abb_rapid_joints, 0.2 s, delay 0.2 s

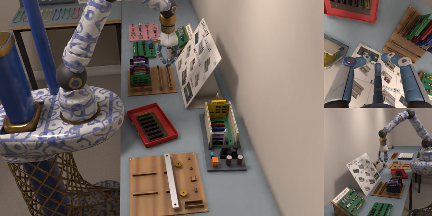R joints -21 26 17 100 -10 57 -46, 440 251 209, -1 -3 -100, 4 100 -3, 19, tips 0 -18 146, 15 9 146, -15 9 146. Torso joints 576. Base. Camera 320 -1063 1003, 5 78 -63, 100 -9 -3
MoveAbsJ [-20.8,26.4,17.1,100.0,-10.1,56.7,-46.0], vmax, fine, tool0;
g_MoveTo 18.8;
Set_thumb [0.0,-17.6,146.2];
Set_index [15.1,9.0,146.4];
Set_middle [-14.7,8.6,146.2];
Set_torso [575.6];
Set_base [0.0,0.0,0.0];

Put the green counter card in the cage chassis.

MoveAbsJ [-31.0,27.6,19.1,105.8,-11.3,49.6,-33.5], vmax, fine, tool0;
g_MoveTo 18.9;
Set_thumb [0.0,-17.2,146.2];
Set_index [14.5,9.0,146.0];
Set_middle [-14.5,8.6,145.9];
